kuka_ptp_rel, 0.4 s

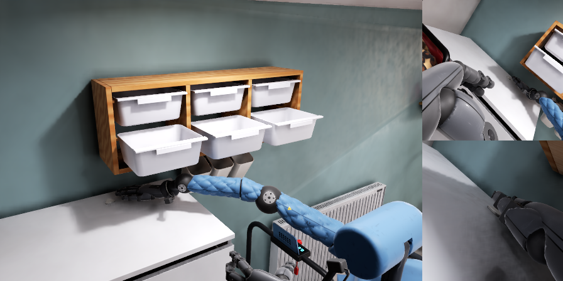R joints 122 15 -147 31 138 -27 13, 839 -307 1184, 44 7 -90, 90 -10 43, 28, tips 58 103 74, 33 143 97, 6 153 102, -22 144 97. L joints 93 43 -16 138 82 -89 126, 348 112 1373, 16 -95 -27, -99 -16 -2, 96, tips 17 13 122, 29 -106 123, 6 -107 125, -18 -107 121. Torso joints 332. Camera 318 675 1827, 22 -92 -32, -97 -24 0

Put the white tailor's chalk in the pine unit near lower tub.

R: PTP_REL {A1 -6.15, A2 -4.24, A3 9.46, A4 -10.18, A5 -10.76, A6 -4.71, A7 4.21}
R: GRIP(28.4)
L: PTP_REL {A1 0.55, A2 -0.09, A3 -0.05, A4 -0.29, A5 0.19, A6 -0.19, A7 0.04}
SET_torso({t1 -2.1})
